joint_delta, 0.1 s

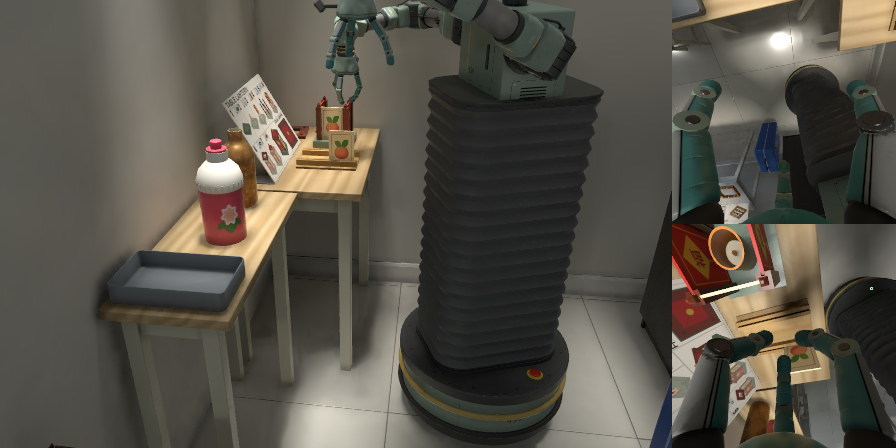R joints 93 89 -99 109 -125 101 54, 354 -525 950, 2 -3 -100, -42 91 -3, 29, tips 0 -23 146, 20 11 146, -19 11 147. L joints 119 22 -90 95 -104 122 -57, 449 69 1202, 0 0 -100, 0 -100 0, 142, tips 0 82 147, 71 -41 147, -71 -41 147. Torso joints 394. Base. Camera 762 1428 1465, -17 -88 -45, -98 19 -2

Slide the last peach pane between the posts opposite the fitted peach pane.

R544417450559512500894501t500499500i500500500m500500500 L501500499501502499501500 B500500500
